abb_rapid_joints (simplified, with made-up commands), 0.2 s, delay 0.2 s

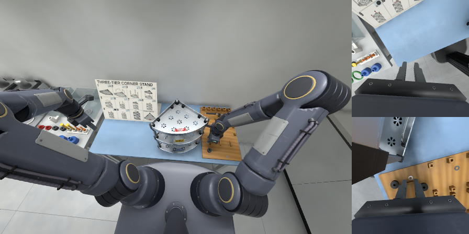R joints 5 39 2 126 -52 21 -35, 358 -186 68, 1 9 -100, 98 -18 -1, 20. L joints 30 7 -12 107 -17 53 -64, 310 476 231, 0 0 -100, -50 -86 0, 20. Torso joints 523. Base. Camera 43 6 784, 55 4 -84, 8 -100 0
T_ROB_R: MoveAbsJ [5.5,39.1,1.9,125.9,-51.5,20.6,-34.7], v10, fine, tool0;
T_ROB_R: g_MoveTo 19.6;
T_ROB_L: MoveAbsJ [29.9,7.5,-12.3,106.9,-16.6,53.1,-63.7], v10, fine, tool0;
T_ROB_L: g_MoveTo 19.6;
Set_torso [523.2];
Set_base [0.0,0.0,0.0];

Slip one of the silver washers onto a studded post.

T_ROB_R: MoveAbsJ [4.2,41.0,0.0,125.6,-53.3,18.7,-33.0], v40, fine, tool0;
Set_base [0.0,-0.1,0.0];
